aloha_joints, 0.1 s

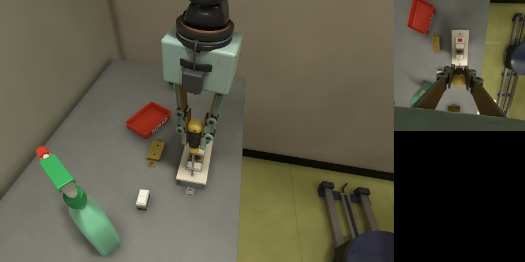R joints 3 53 81 1 46 -87, 946 -45 223, 1 1 -100, -99 12 -1, 31. Torso joints 205. Base. Camera 903 312 631, 8 -67 -74, -98 -17 5
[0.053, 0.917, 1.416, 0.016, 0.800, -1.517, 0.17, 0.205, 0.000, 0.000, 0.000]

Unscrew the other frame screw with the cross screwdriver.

[0.051, 0.910, 1.423, 0.011, 0.797, -1.178, 0.00, 0.205, 0.000, 0.000, 0.000]
